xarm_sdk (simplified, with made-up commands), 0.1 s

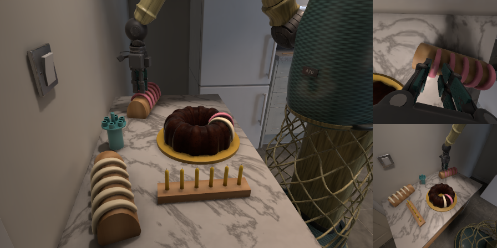R 686 -431 119, 0 -1 -100, -62 -79 0, 26. Base. Camera 1012 528 462, -45 -77 -46, -87 49 2
arm.set_servo_cartesian([686.5, -430.5, 119.1, 179.8, -0.4, -38.3])
arm.set_gripper_position(198)
base.move(0.0, 0.0, 0.0)

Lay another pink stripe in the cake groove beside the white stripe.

arm.set_servo_cartesian([686.0, -430.2, 106.7, 179.8, -0.4, -38.3])
